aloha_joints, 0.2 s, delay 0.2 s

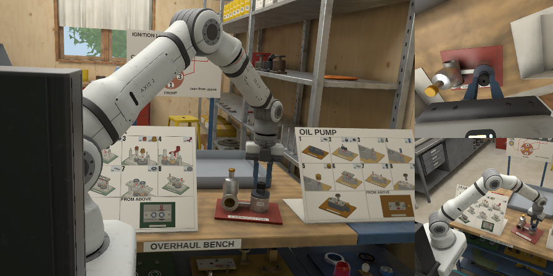R joints 52 47 81 0 52 -38, 449 -500 103, 0 0 -100, -24 -97 0, 25. Torso joints 562. Base. Camera -598 -145 476, 96 -17 -22, -16 -99 5
[0.910, 0.828, 1.406, -0.001, 0.913, -0.667, 0.23, 0.562, 0.000, 0.000, 0.000]

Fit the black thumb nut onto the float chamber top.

[0.909, 0.833, 1.400, -0.002, 0.920, 0.193, 0.20, 0.562, 0.000, 0.000, 0.000]
